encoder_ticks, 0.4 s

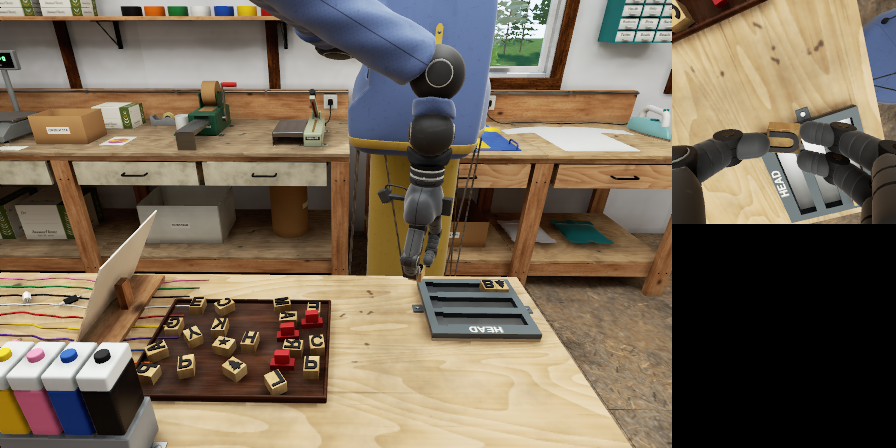R joints 108 10 -118 110 -61 6 17, 659 72 121, 4 0 -100, -98 17 -4, 26, tips 0 -25 159, 15 24 160, -15 24 160. Torso joints 721. Base. Camera 1360 93 554, -87 -23 -44, -25 97 0
3275,2166,700,3295,1351,2119,2239,26,0,-25,159,15,24,160,-15,24,160,721,0,0,2048

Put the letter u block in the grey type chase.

3261,2066,713,3334,1369,2049,2206,11,0,-18,156,15,19,158,-15,19,158,722,0,0,2048
